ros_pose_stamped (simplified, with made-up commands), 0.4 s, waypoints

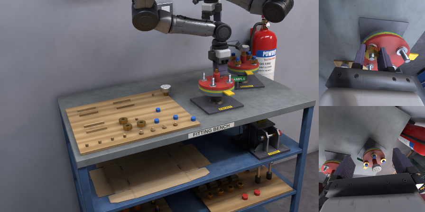R 417 -243 292, 10 -13 -99, 43 -89 16, 94. L 176 -119 134, 0 0 -100, -99 16 0, 32. Base. Camera -942 685 609, 83 -37 -42, -44 -90 -6
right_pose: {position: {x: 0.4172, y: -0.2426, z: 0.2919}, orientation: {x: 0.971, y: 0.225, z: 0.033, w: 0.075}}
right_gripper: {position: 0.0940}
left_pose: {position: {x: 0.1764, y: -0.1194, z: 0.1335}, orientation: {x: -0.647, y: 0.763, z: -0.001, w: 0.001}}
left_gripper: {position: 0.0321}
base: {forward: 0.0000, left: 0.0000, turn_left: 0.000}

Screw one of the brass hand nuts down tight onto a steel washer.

right_pose: {position: {x: 0.4168, y: -0.2427, z: 0.2916}, orientation: {x: 0.972, y: 0.223, z: 0.033, w: 0.071}}
left_pose: {position: {x: 0.1764, y: -0.1194, z: 0.1342}, orientation: {x: -0.265, y: 0.964, z: -0.001, w: -0.001}}
left_gripper: {position: 0.0201}
base: {forward: 0.0000, left: 0.0002, turn_left: 0.000}
